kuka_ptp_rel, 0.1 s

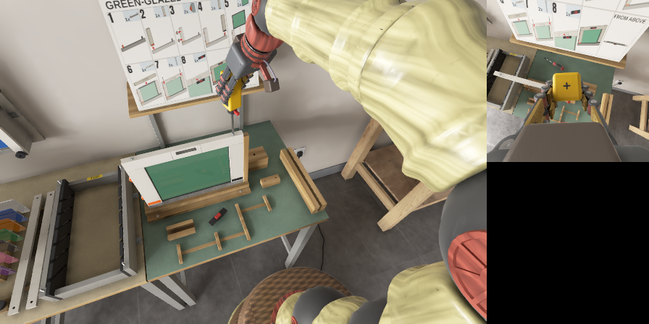R joints 4 -13 13 100 15 51 -28, 577 18 486, 50 17 -85, 31 -95 -1, 41. Torso joints 165. Base. Head -19 52. Camera 47 167 870, 59 -20 -78, -32 -95 0

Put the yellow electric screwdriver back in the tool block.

PTP_REL {A1 0.16, A2 0.29, A3 -0.45, A4 -0.86, A5 0.37, A6 1.34, A7 -0.14}
GRIP(31.8)
